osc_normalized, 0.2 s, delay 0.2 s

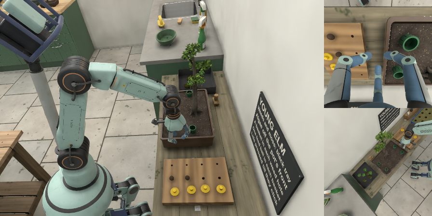R 400 -127 129, 4 -2 -100, 87 49 2, 34, tips 0 -25 146, 22 12 147, -22 13 146. Base. Camera 118 -694 911, 28 68 -68, 87 -47 -12

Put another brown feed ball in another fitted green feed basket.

[-0.085, -0.303, -0.060, 0.006, 0.017, 0.000, 0.52, 0.000, 0.000, 0.000, 0.000, 0.000, 0.000, 0.000, 0.000, 0.000, 0.000, 0.000, 0.000]
